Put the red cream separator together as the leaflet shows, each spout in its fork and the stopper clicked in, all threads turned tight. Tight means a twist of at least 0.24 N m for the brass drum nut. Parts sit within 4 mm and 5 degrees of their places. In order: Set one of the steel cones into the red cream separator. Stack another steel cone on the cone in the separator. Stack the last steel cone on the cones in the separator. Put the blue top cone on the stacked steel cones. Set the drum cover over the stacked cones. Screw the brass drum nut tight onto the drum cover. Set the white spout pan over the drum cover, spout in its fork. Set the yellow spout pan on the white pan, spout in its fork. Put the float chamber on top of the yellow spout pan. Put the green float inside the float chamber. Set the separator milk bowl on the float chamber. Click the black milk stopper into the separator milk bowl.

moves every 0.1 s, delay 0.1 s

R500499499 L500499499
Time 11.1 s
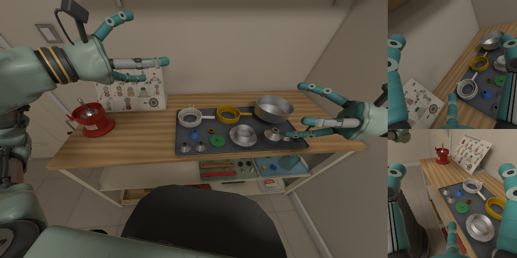C546 R572554316411518541545543578142t500418647i571541647m429541647e633597247 L471525340570509570571496429142t500582647i571459647m429459647e378567298 E508546

R500496499 L500496499
R499490499e500491501 L500490499e501492501
R499481499e500482501 L499481498e501483501
R499472498e500474502 L499472498e501475501
R500468498e501471503 L499468498e501471502
R500469498e500472503 L500469499e501472502
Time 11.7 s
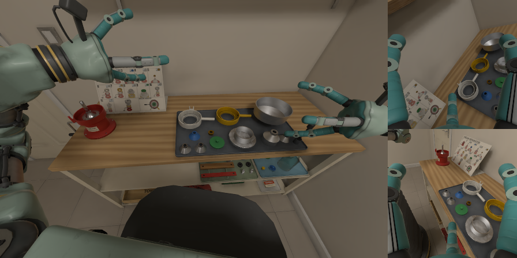C546 R572553316411518541545543578142t500418647i571541647m429541647e633595248 L471524340570509570571497430142t500582647i571459647m429459647e379565299 E508546

R500472499e500473502 L500472499e501474501
R500474499e499475501 L500474499e501476501
R499477499e499477499 L500477499e500479499
R499484499e498482498 L500484499e499485497
Le499494498
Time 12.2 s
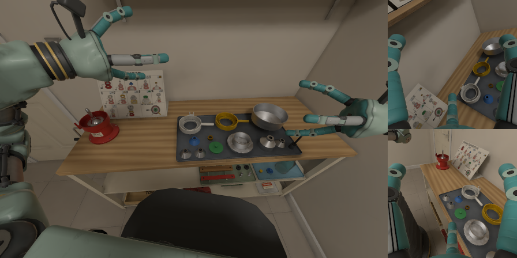C546 R572554316411518541545543578142t500418647i571541647m429541647e633597248 L471525340571509570571496429142t500582647i571459647m429459647e379567299 E508546

hold
hold
R500498499
hold
L499498498
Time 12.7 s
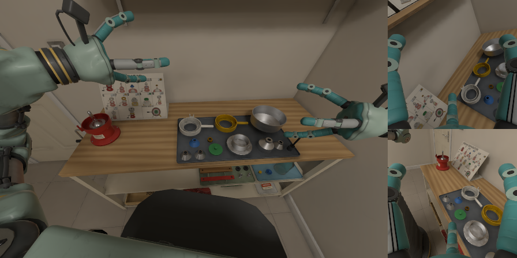C546 R572555316411518541545543578142t500418647i571541647m429541647e633597247 L471526340571509570571496429142t500582647i571459647m429459647e378567298 E508546

B500501503
L499498498 B498505513
B496511527
B494517541
B492522553
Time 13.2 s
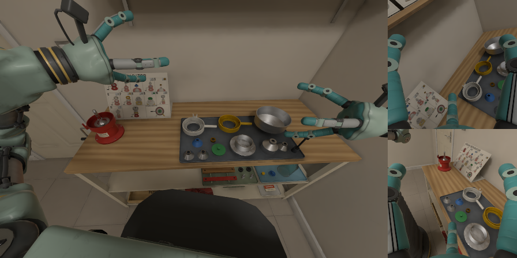C546 R572555316410517541544543578142t500418647i571541647m429541647e630597249 L471525340570509570571497430142t500582647i571459647m429459647e374567295 E508546

B490526562
B488528569
B487529573
B488529575
B488529573
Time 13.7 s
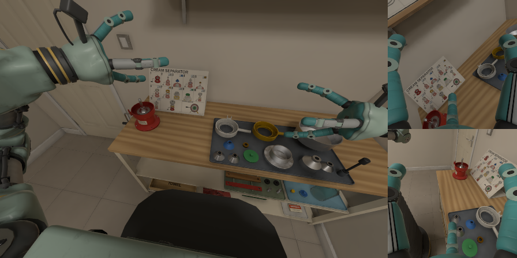C546 R572554316411518541545543578142t500418647i571541647m429541647e631597250 L471525340571509570571496429142t500582647i571459647m429459647e375567294 E508546

B489527567
B490524559
B492520549
B495515537
B497509523
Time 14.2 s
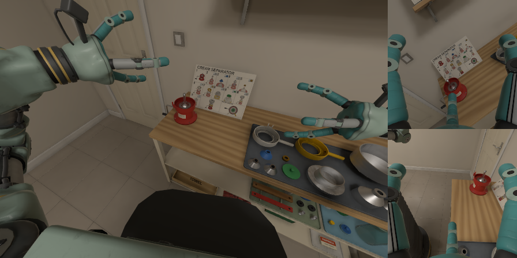C546 R572554316411518541545543579142t500418647i571541647m429541647e634597247 L471525340571509570571496429142t500582647i571459647m429459647e380567299 E508546

hold
hold
hold
hold
hold
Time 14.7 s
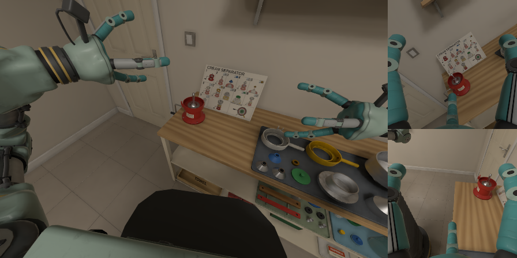C546 R572555316411517541545543578142t500418647i571541647m429541647e632597247 L471525340570509570571497429142t500582647i571459647m429459647e378567298 E508546

hold
E491500
E468499
E436499
E403498
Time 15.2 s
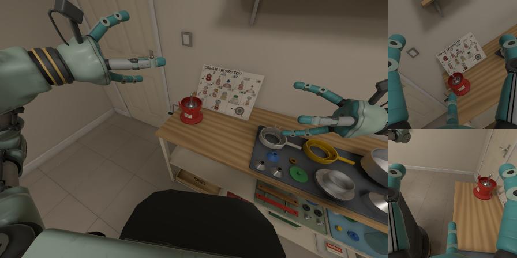C546 R566554321408518535539543581142t500418647i571541647m429541647e632597256 L464525338565509575576496435142t500582647i571459647m429459647e374567289 E504546

E377498
E361497
E360497
E371497
E396498
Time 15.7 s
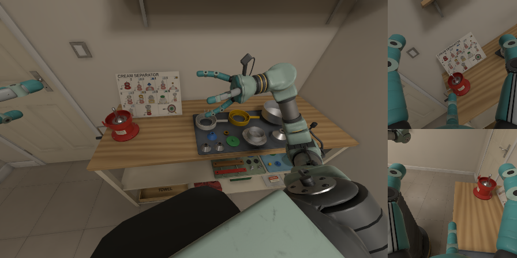C545 R496555341406518470480543588142t500418647i571541647m429541647e588598331 L405526290505509599600496495142t500582647i571459647m429459647e365568197 E466545

E431499
hold
hold
hold
hold
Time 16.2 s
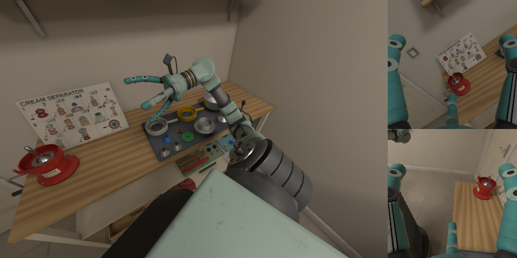C545 R463555334419518443455543578142t500418647i571541647m429541647e553598352 L392526258475509596597496526142t500582647i571459647m429459647e381568157 E448545

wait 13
R500500499499500499500
R498502499498501497500
R496504499497501494500
R494505498495502491500e495496504
R492507498494503489500e493496504
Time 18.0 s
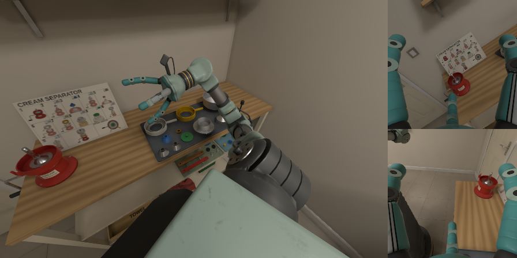C545 R462556334420520443457547577142t500418647i571541647m429541647e553597353 L392526258474509596596496526142t500582647i571459647m429459647e381568157 E448545

R490509498492504486500e492495505
R488512498491505484500e492494505
R487514498490507482500e491493506
R486516498489509480500e490492506
R485517499488510478500
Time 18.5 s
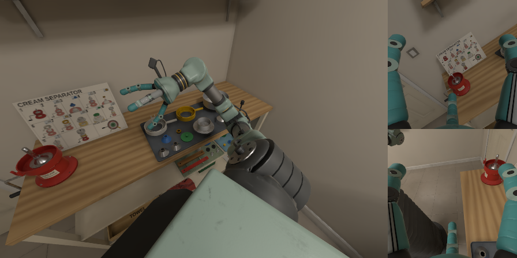C545 R456562333422531446476565572142t500418647i571541647m429541647e549594355 L392526258474509596596496526142t500582647i571459647m429459647e381568157 E448545

R485519500487512477500
R485520501487514476500
R485521501486517475500
R486522503486519474500
R487523504486521474500e488485508
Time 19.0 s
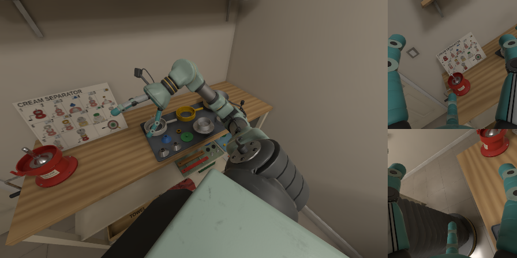C545 R449573334426550454521581555142t500418647i571541647m429541647e545590358 L392526258474509596596496526142t500582647i571459647m429459647e382568157 E448545

R488524506487524474500e489484508
R489524508487526475500e490483508
R490523510488529476500e489483508
R492523512489531477500e490482508
R494522514489533479500e491481507
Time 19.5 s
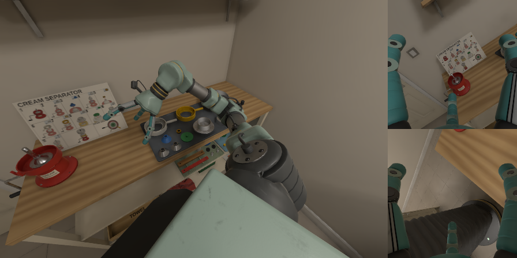C545 R444584339434570471566572521142t500418647i571541647m429541647e541582361 L392526258474509596596496526142t500582647i571459647m429459647e382567157 E448545

R495520516490534481500e491482506
R497519518491535483500e492482506
R498517519493536485500e492483506
R500516520494537488500e493483505
R501513521495537490500e492485504
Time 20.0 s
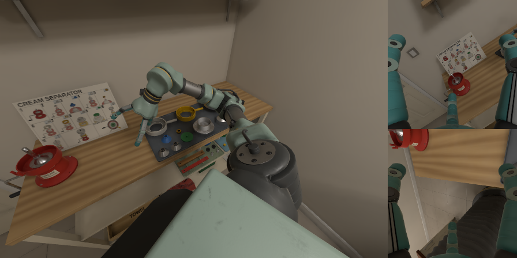C545 R442593347443582491581554477142t500418647i571541647m429541647e538574364 L392526258474509596596496526142t500582647i571459647m429459647e382567157 E448545

R503512522496536493500e493484503
R504510522497535495500e494486503
R505508522498534497500e496485503
R505506521499532498500e495486503
R506505520499530500500e495486502
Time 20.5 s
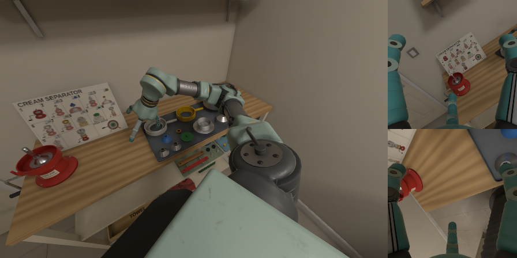C545 R444599357453587514562544435142t500418647i571541647m429541647e536568365 L392526258474509596596496526142t500582647i571459647m429459647e382568157 E448545

R506504519500528501500e496487502
R506502518500526502500e498488502
R506500517501523503500e497491501
R506500515501520503500e498493501
R505500512501517503500e498493501
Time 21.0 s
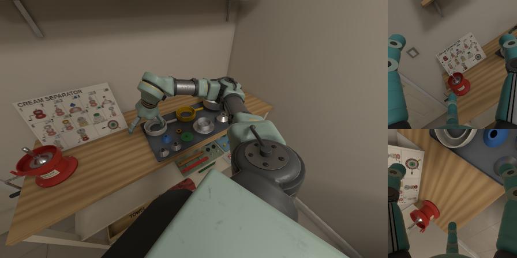C545 R446600366460586532530545416142t500418647i571541647m429541647e536563366 L392526258474509596596496526142t500582647i571459647m429459647e382568157 E448545

R504499510501514503500e498493501
R504498508501511503500e497495500
R503498506501508502500e500497501
R503499503501505501500
hold
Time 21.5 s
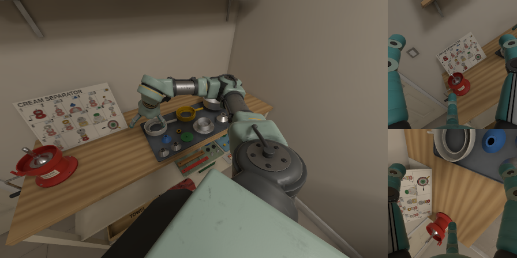C545 R448600371464584540512547412142t500418647i571541647m429541647e536561366 L392526258474509596596496526142t500582647i571459647m429459647e382568157 E448545

R501498500
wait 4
R502498499
hold
hold
R501498499
hold
hold
Rt500504500i498499499m502499499
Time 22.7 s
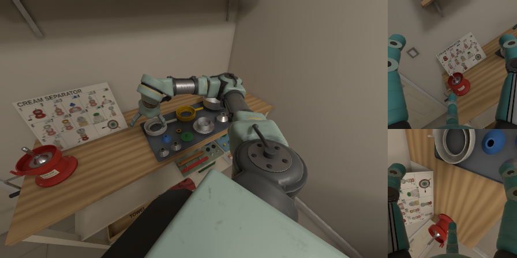C545 R448600371464584541511547413142t500419647i570540647m430540647e536560366 L392525258474509596596496526142t500582647i571459647m429459647e382567157 E448545

Rt500506501i492495502m508495502
Rt500528507i480488506m520488506
R501499499t500530506i480488505m520488505
Rt500528504i480488503m520488503
Rt500517500i479488501m521488501
Rt500512499i481490499m519490499
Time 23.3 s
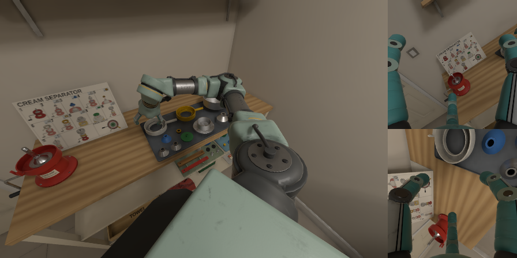C545 R448600371464584541511547413072t500458653i539522652m461522652e536560366 L392525258474509596596496526142t500582647i571459647m429459647e382567157 E448545

Rt500509498i485492498m515492498
Rt500510496i490495497m510495497
Rt500510495i493496497m507496497
Rt500508495i494496496m506496496
hold
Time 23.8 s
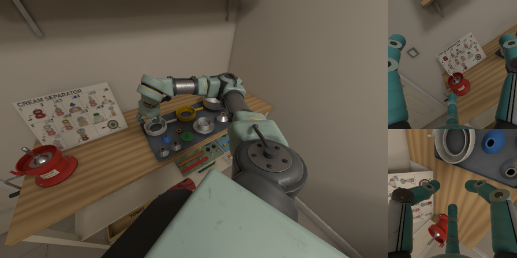C545 R448600371464584541511547413041t500472647i525515648m475515648e536560366 L392525258474509596596496526142t500582647i571459647m429459647e382567157 E448545

Rt500502499
R501499499t500500501
R503504497497500498500t500499500i501500500m499500500
R505511494494501495500
R508523490489501491500
R511535486484500486500
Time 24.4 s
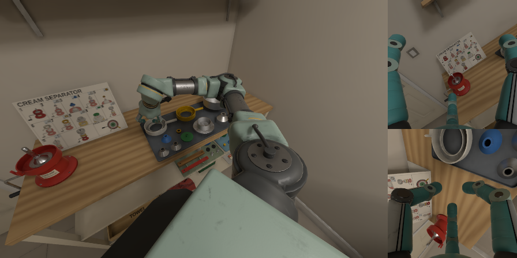C545 R449602370467587537512543410038t500473646i523513646m477513646e535561366 L392525258474509596596496526142t500582647i571459647m429459647e381567157 E448545

R515546482479500482500
R517552480477500480500
R516551482478500481500
R512545485482500485500
R509533490488500490500
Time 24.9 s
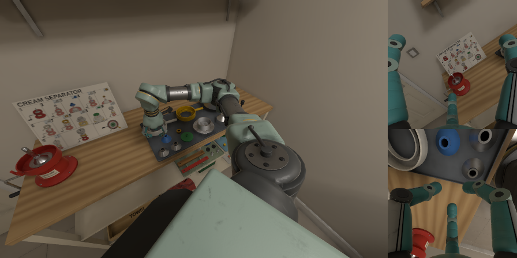C545 R456623362492599508519510402038t500472646i524513646m476513646e530568365 L392525258474509596596496526142t500582647i571459647m429459647e382567157 E448545

R506521493494500494500
R503510497
R502503498499500499500
R501500499
hold
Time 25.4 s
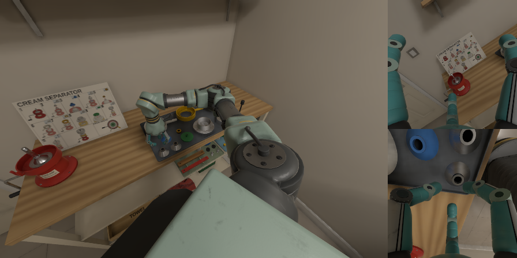C545 R458631359500600500519500402038t500472646i524513646m476513646e528570365 L392525258474509596596496526142t500582647i571459647m429459647e382567157 E448545

hold
R501501499
R502503498
R504508496
R505512495
R506519495
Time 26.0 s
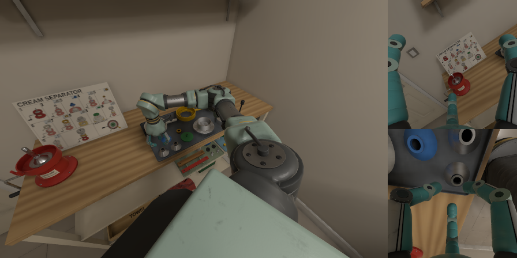C545 R458633359500600500519500402038t500472646i524513646m476513646e529572364 L392525258474509596596496526142t500582647i571459647m429459647e382567157 E448545

R505523496
R504525497
R502523498501499500500
R502517498
R501511498
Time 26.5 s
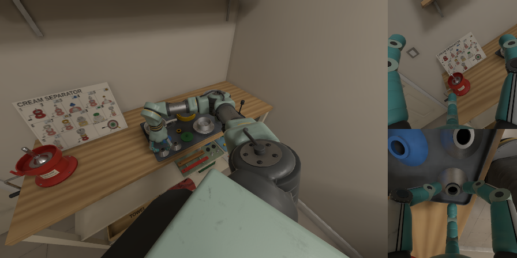C545 R460643357500600500520500402038t500472646i524513646m476513646e529577363 L392525258474509596596496526142t500582647i571459647m429459647e382567157 E448545

R501505499
hold
hold
hold
Rt500504500i496498500m504498500
hold
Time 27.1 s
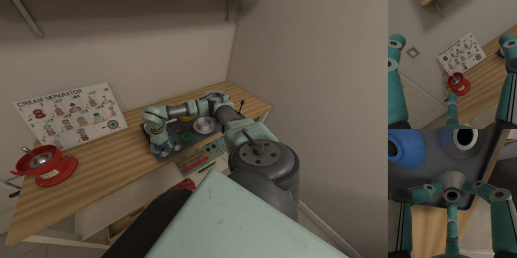C545 R460646357500600500520500402034t500475646i522512646m478512646e530578363 L392525258474509596596496526142t500582647i571459647m429459647e382567157 E448545

Rt500504500i496498500m504498500
Rt500504500i496498500m504498500
Rt500504500i496498500m504498500
Rt500504500i496498500m504498500
Rt500504500i496498500m504498500
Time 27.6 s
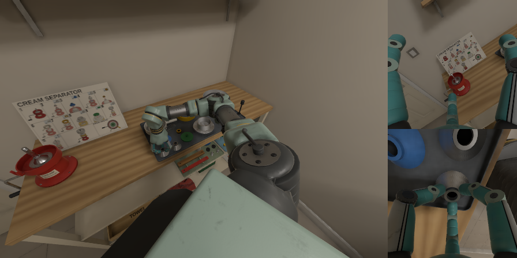C545 R460646357500600500520500402023t500480647i517510647m483510647e530578363 L392525258474509596596496526142t500582647i571459647m429459647e382567157 E448545

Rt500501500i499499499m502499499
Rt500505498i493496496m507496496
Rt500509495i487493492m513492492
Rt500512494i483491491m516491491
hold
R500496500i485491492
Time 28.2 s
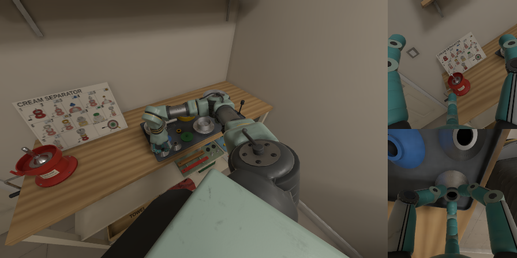C545 R460645357500600500520500402020t500481646i516509646m484508646e529578363 L392525258474509596596496526142t500582647i571459647m429459647e382567157 E448545

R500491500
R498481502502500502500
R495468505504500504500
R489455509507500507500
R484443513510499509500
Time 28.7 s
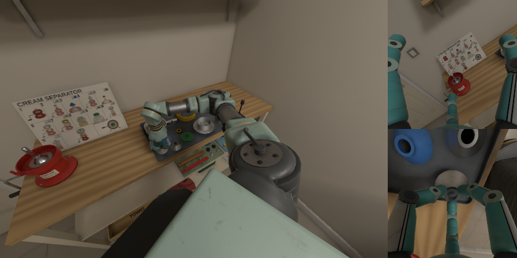C545 R457634360495600506520507402001t500489642i507503641m494503641e530573364 L392525258474509596596496526142t500582647i571459647m429459647e382567157 E448545

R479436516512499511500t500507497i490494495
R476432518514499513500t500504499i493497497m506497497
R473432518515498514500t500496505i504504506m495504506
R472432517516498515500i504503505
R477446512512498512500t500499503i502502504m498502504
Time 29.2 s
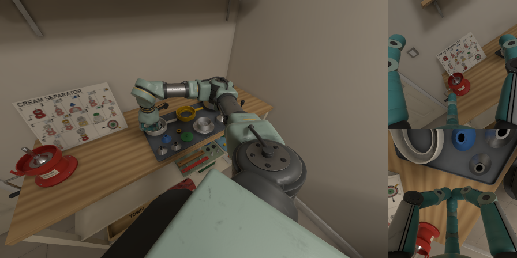C545 R446608367477594524519529406006t500487646i509505645m491505645e528561366 L392525258474509596596496526142t500582647i571459647m429459647e382567157 E448545

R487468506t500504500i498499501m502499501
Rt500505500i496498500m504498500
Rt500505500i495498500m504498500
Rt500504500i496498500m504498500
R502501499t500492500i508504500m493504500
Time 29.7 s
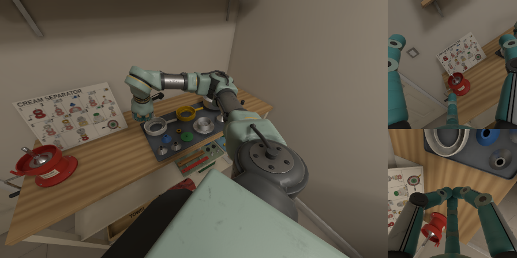C545 R443600369471591529518535408001t500492647i507504648m493504647e527558366 L392525258474509596596496526142t500582647i571459647m429459647e382567157 E448545

R505505499498500498500t500483499i515509499m486508499
R508512498496501497500t500483499i516509499m485509499
R512522496494502494500t500489500
R515532494492502492500
R518540492490501490500
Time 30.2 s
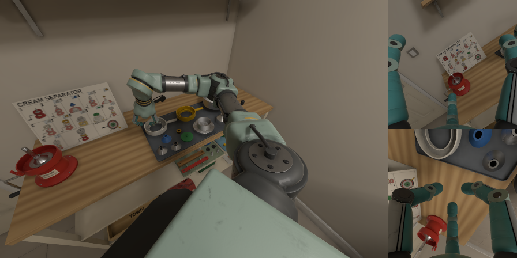C545 R447609368479595523519527405037t500473647i523513646m477513646e528561366 L392525258474509596596496526142t500582647i571459647m429459647e382567157 E448545

R519545490488501489500
R519547488488501488500
R518546487488501489500
R516542488489501490500
R513535490491501492500
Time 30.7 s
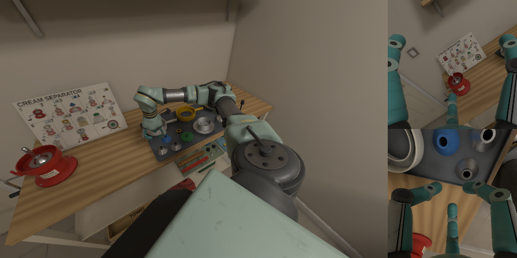C545 R454628363494600507520508402037t500473647i523513647m477513646e528569365 L392525258474509596596496526142t500582647i571459647m429459647e382567157 E448545

R510525492493501494500
R506515495496500496500
R504507497498500498500
hold
hold
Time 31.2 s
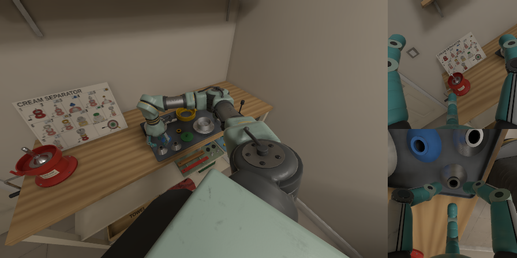C545 R457635361500600500520500402037t500473647i523513647m477513646e527572364 L392525258474509596596496526142t500582647i571459647m429459647e382567157 E448545

hold
R501502500
R501506500
R502513499
R502518499
R502521498
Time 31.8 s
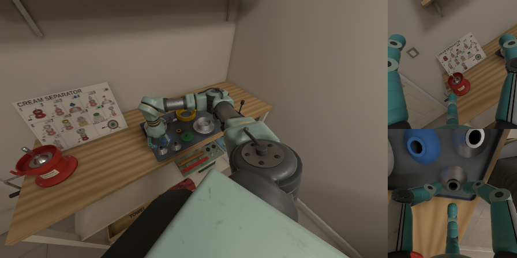C545 R457639361500600500520500402037t500473647i523513647m477513646e528574364 L392525258474509596596496526142t500582647i571459647m429459647e382567157 E448545

R501519499
R501514499
R501508499
hold
R501501499
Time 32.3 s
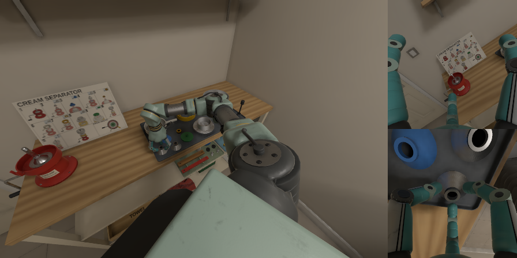C545 R458645360500600500520500402037t500473647i523513647m477513646e527578363 L392525258474509596596496526142t500582647i571459647m429459647e382567157 E448545

hold
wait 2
Rt500505500i496498500m503498500
hold
Rt500505500i496498500m504498500
Rt500505500i496498500m504498500
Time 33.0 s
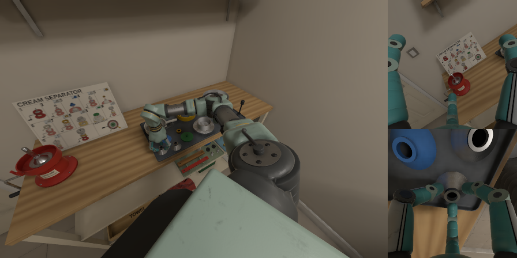C545 R458646360500600500520500402030t500477647i520512647m479512646e527578363 L392525258474509596596496526142t500582647i571459647m429459647e382567157 E448545

Rt500505500i496498500m504498500
Rt500505500i496497500m504498500
Rt500501500i496497500m499500500
Rt500502499i499499499m501499499
Rt500507497i493496496m508495496
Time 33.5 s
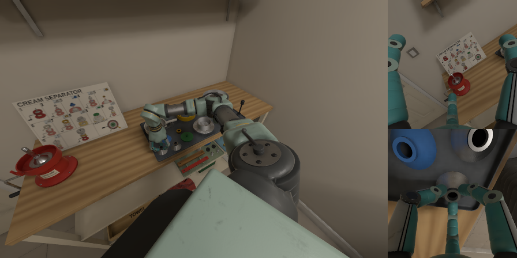C545 R457645360500600500520500402023t500481647i516509647m482511647e527578363 L392525258474509596596496526142t500582647i571459647m429459647e382567157 E448545

Rt500511495i489494494m513492494
R500498499
R500493500
R499486500
R497474503502500502500
